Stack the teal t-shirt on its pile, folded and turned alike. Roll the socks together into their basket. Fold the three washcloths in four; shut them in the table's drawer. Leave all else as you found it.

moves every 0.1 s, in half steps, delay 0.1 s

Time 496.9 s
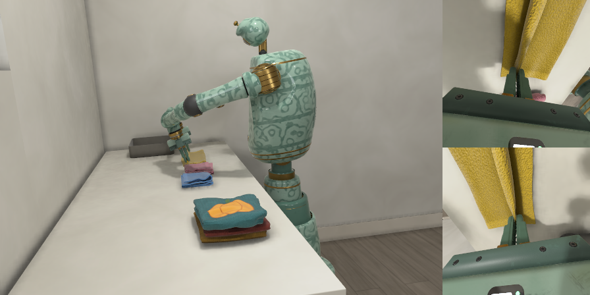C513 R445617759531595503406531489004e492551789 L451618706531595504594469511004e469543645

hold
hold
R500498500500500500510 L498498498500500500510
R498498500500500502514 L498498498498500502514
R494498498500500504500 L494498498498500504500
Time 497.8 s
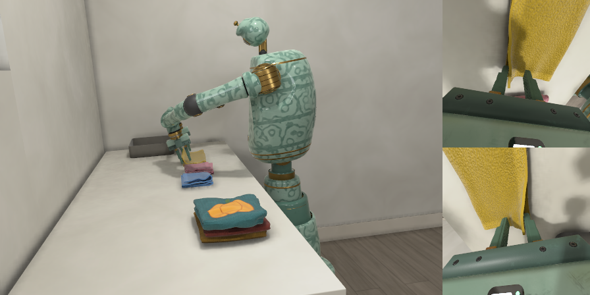C513 R443617759527596503405527489030e492552789 L449618706528596503595472511030e469542645

R480494498499500510500 L482494497499500510500
R480488498499500512500 L480490498499500512500
R480486498499500514500 L480486498499500512500
R486482497499502514500 L486480497499498512500
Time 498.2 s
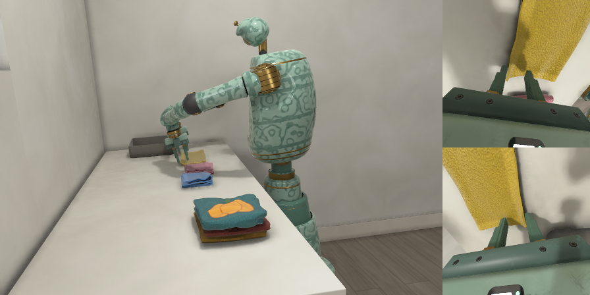C513 R439615759521598502403522489035e492551789 L445617706521598502597479511035e469541645

R494476498499504512503 L494476498499498512503
R500468500499506512500 L498468500497496512500
R504464500499506512500 L500464500497496512500
R506470502499504508500 L502468500499498508500
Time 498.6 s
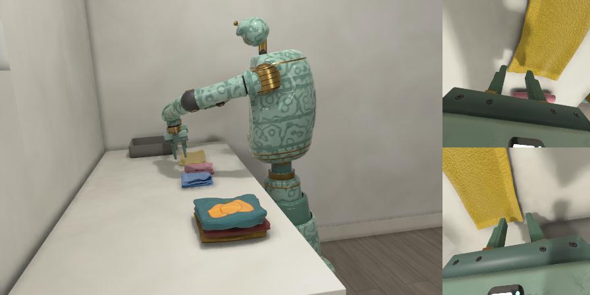C513 R437610758512599501401512492038e493549793 L442612705512599501598488513038e467537642

R504478500500502506500 L502476500498498506500
R502488500 L502486500
R502494500500502500500
hold
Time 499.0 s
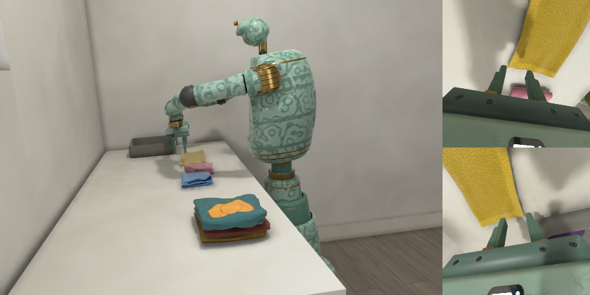C513 R437605758507600501400507494038e495547796 L442607705507600500599493515038e466533640

hold
R506498502500508500500 L505494484e498504478
R512496503498516502500 L507486465500500502500
R518494503498526502500 L510480445
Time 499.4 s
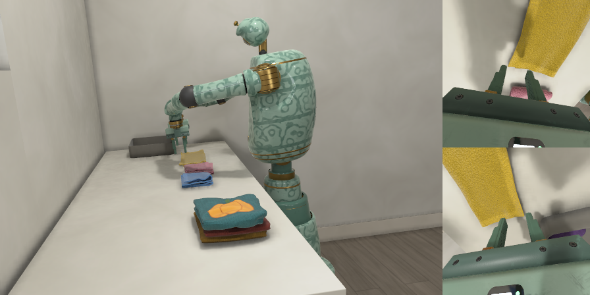C513 R438605759507600501400507497038e495547797 L443606704507600500599493515038e466533639

R522494502498534502500 L513474433500500504500
R524496504498536502500 L516474426500500504500
R524496504498536502500 L516474426
R522498504498536502500 L518474428498500502500
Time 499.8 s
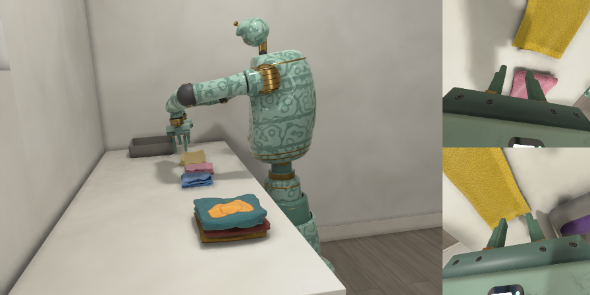C513 R442604759505600498402506519038e499547801 L445601691504600501599496515038e465530623

R518498505496536502500 L518474426498500502500
R516498503496536502500 L518476426500500502500
R516498501498536502503 L518476426500500502503
R514500503498536500500 L518476426498500502500
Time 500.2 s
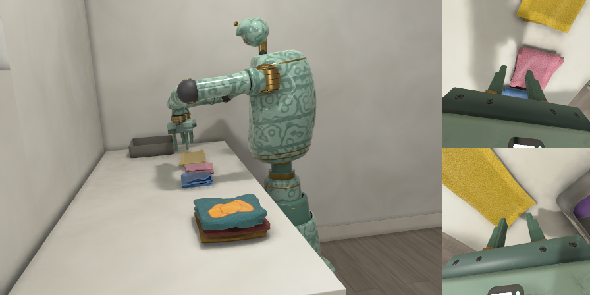C513 R446604760503600494410505544038e503546806 L448596676502600501599498515038e468525607

R512500503498536500500 L518476428498500502500
R512500505498536498500 L520478426
R510500503498536496500 L520478426
R510502503498536496500 L522478426
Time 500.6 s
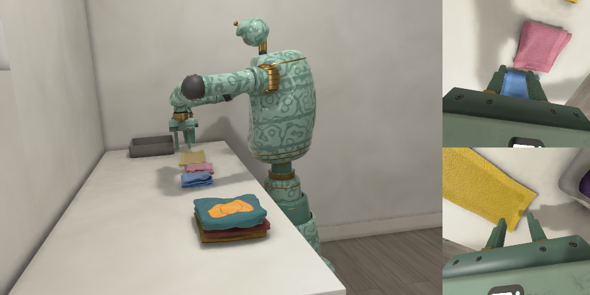C513 R449604761501600492425506566041e506545809 L452591660500600501599500515041e475521592

R510502503496536496500 L524478428
R510504503496536494500 L524480428
R508504501498534494500 L524480428
R506506502498534496500 L526480426
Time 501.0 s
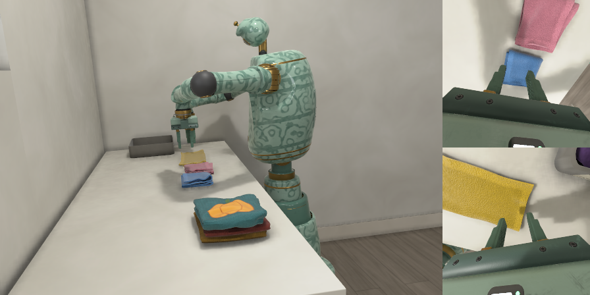C513 R451605761502599489446511583041e507544810 L457587644500600501599500515041e485518578

R506506504498536496500 L526480426
R506508504498536496500 L526480428
R504508502498534496500 L525482432
R502508502498528496500 L522486444
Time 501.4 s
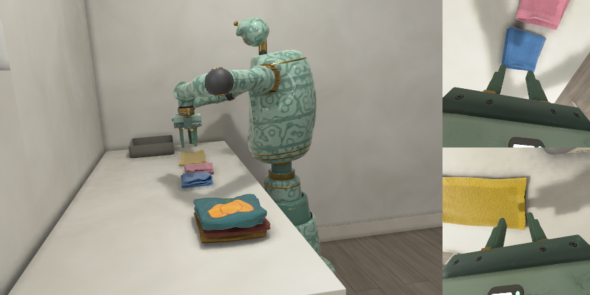C513 R452606762503599486470514594041e509544811 L462583628500600501599500515041e499517567

R502504502498520498500 L515490461
R500502502 L508496479
R500500500500502500500
R500500500
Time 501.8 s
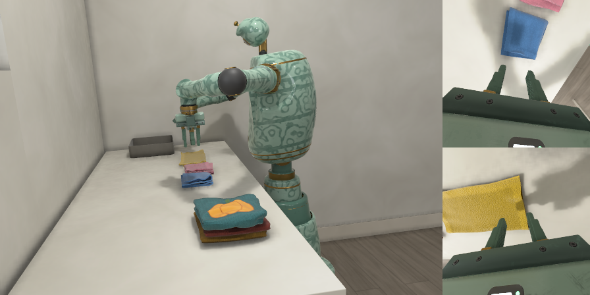C513 R452607762502599484485516598041e510545812 L465581619500600500599500515041e508517561

hold
R502500500
R500510500
R498520500
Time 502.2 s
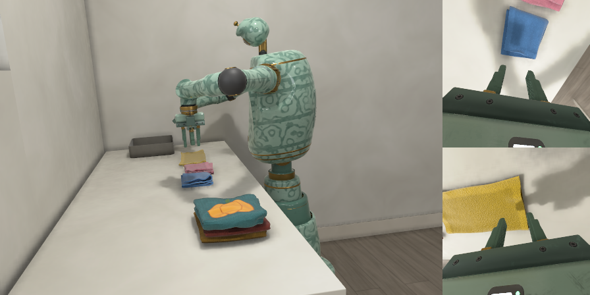C513 R452608762502599484485516598041e510545812 L465581619500600500599500515041e508517561

R494532498
R492538499
R496534498
R496524500
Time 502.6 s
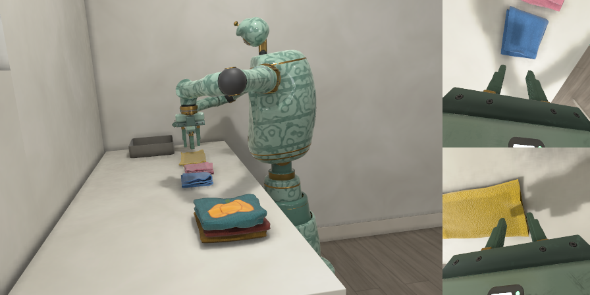C513 R451614762503599484485516598041e509548810 L465581619500600500599500515041e508517561

R498512500 L502498500
hold
hold
hold
R502500500
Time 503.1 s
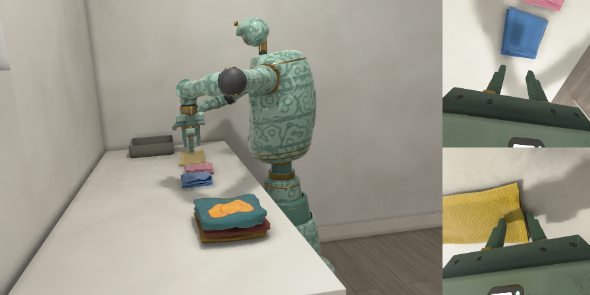C513 R450617762502599484485516598041e509549809 L465581619500600500599500515041e508517561

R502502500
R502504500
R500504500
R500504498
hold
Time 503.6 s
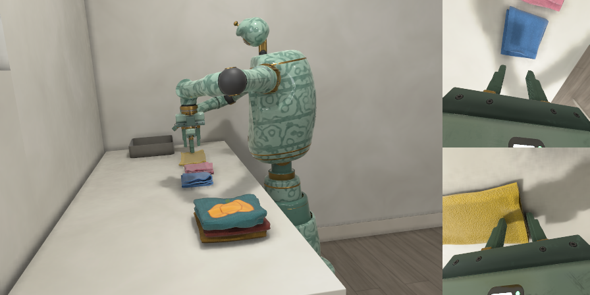C513 R450618762502599484485516598041e509550809 L465581619500600500599500515041e508517561

R502502500
R502504500
R500504500
R500504498
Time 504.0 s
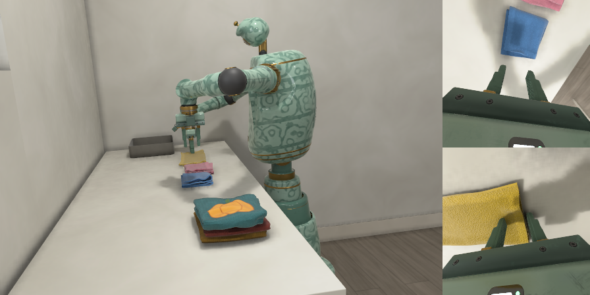C513 R450619762502599484485516598041e509550809 L465581619500600500599500515041e508517561

R502504498500500500494
R502504498
R502504496500500500496
R502502494
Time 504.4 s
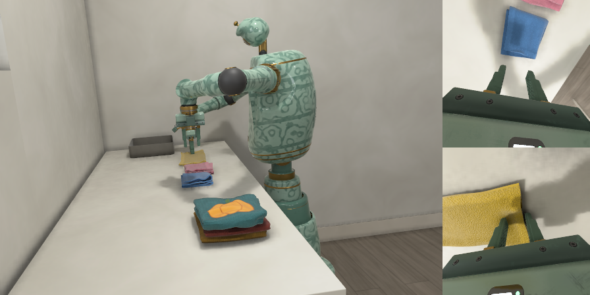C513 R450620762502599484485516598035e509551808 L465581619500600500599500515041e508517561

R502502494500500500495
R502502494
R502502496500500500496
R502504494
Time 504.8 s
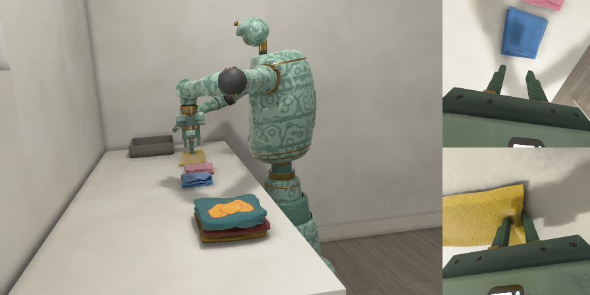C513 R450620761502599484485516598026e508551808 L465581619500600500599500515041e508517561

R502504494502500500495
R502502494
R502502496500500500495
R502504494
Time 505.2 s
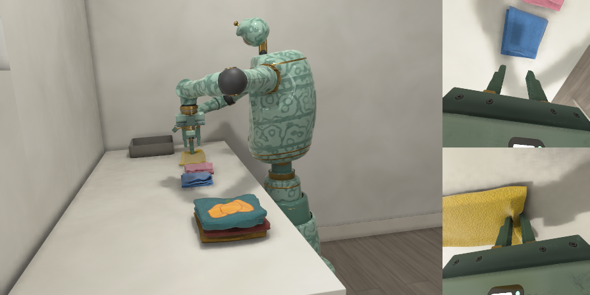C513 R450620760502599485485515598017e508551808 L465581619500600500599500515041e508517561

R502504494500500500493
R503502492500500500493
R504504494500500500495
R502504496500500500495
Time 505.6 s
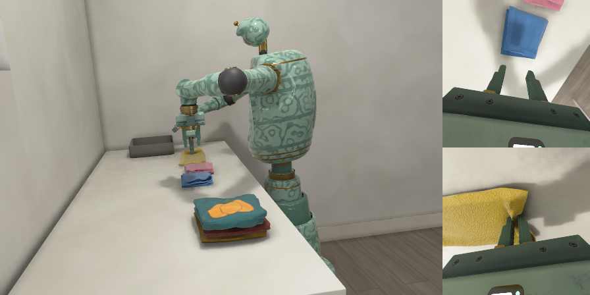C513 R451620758502599484485516598010e508551807 L465581619500600500599500515041e508517561

R502504498500500500495
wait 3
R502502498
hold
R500504500
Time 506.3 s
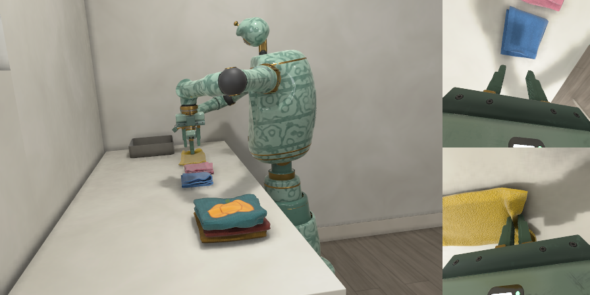C513 R451619758502599484485516598009e508551807 L465581619500600500599500515041e508517561

hold
hold
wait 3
R502492496502500500500
R501478492
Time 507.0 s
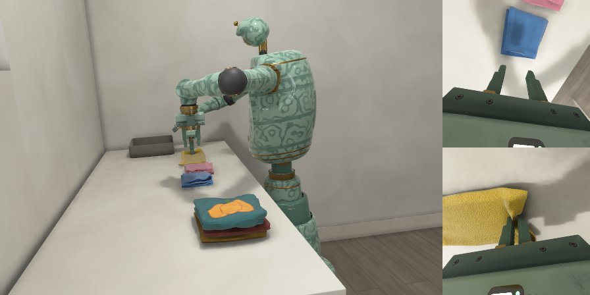C513 R451619758502599484485516598008e508551807 L465581619500600500599500515041e508517561

R501466488
R503456484
R502452480504500500500
R502452476506500500500
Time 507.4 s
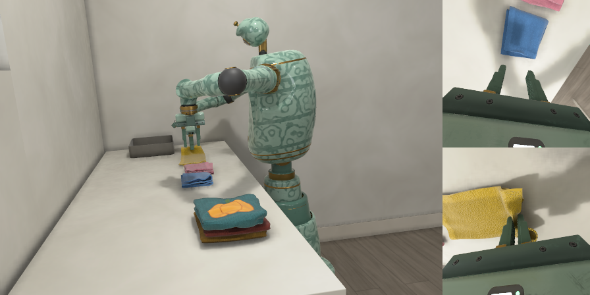C513 R451611755502599485485515598008e506548808 L465581619500600500599500515041e508517561

R502456470506500500500
R501458468508500501500
R503464464508500501500
R505472461508500501500
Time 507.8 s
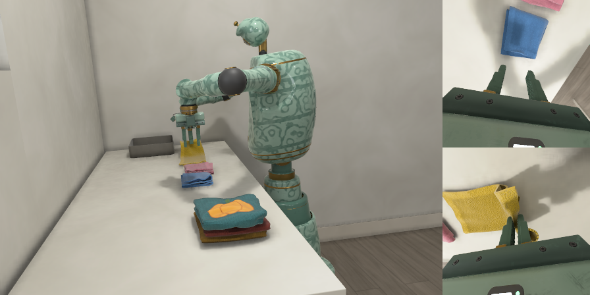C513 R451602749502600490486510598008e502544806 L465581619500600500599500515041e508517561

R505480457510500501500
R504482454510502501500
R504486452510502501500
R506490451510502503500
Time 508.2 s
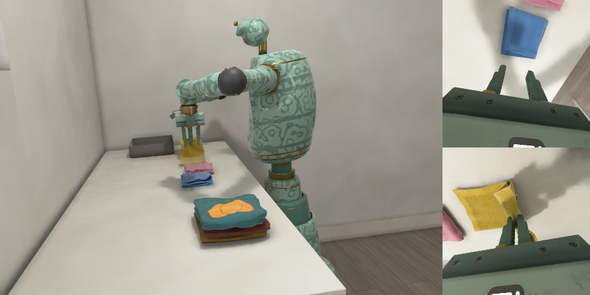C513 R452598739501600497487503599008e495541800 L465581619500600500599500515041e508517561

R506496451514500503500
R506504453516502503500
R504508454518502503500
R504512454518500505500
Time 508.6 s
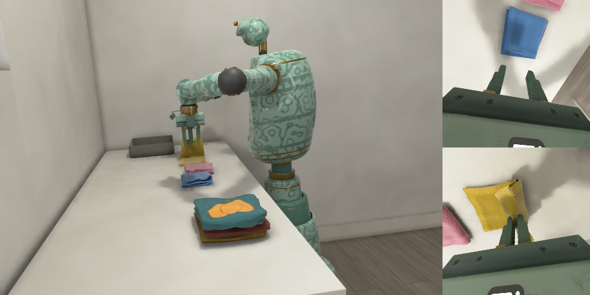C513 R454598729500600507488493599008e488539790 L465581619500600500599500515041e508517561

R504514456518500505500
R505518459520500504500
R505522459520502502500
R503524460520500502500
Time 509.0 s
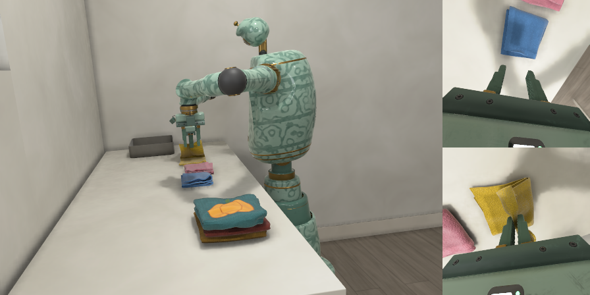C513 R455602719498598521489478597007e481538777 L465581619500600500599500515041e508517561

R503528464520500504500
R505532467520500504500
R506536473518498503500
R504536478516498503500
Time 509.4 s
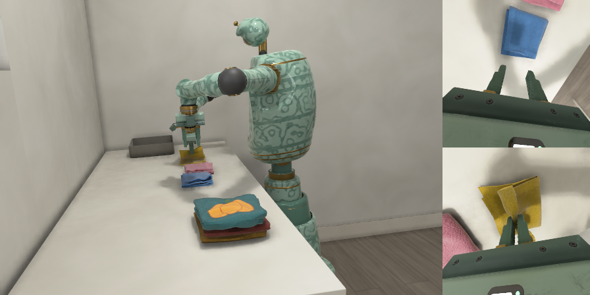C513 R455609712497593536490464593007e478539761 L465581619500600500599500515041e508517561

R503532484512500503500
R503524492510500503500
R502512498
hold
